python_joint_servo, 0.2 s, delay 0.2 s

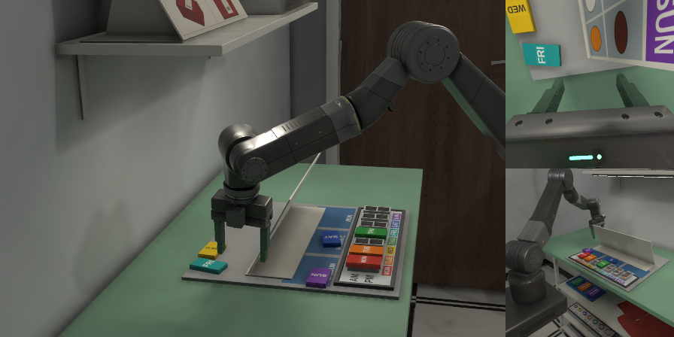R joints -25 59 53 -9 69 -56, 700 195 77, 6 -14 -99, -99 9 -7, 79. Torso joints 441. Base. Camera 350 1448 645, 24 -93 -29, -97 -24 -3
arm.servo_j([-0.442, 1.022, 0.921, -0.162, 1.209, -0.977])
arm.gripper.move(0.079)
torso.move(0.441)
base.move(0.000, 0.000, 0.000)

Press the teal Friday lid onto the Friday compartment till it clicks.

arm.servo_j([-0.303, 1.220, 0.551, -0.015, 1.373, -1.047])
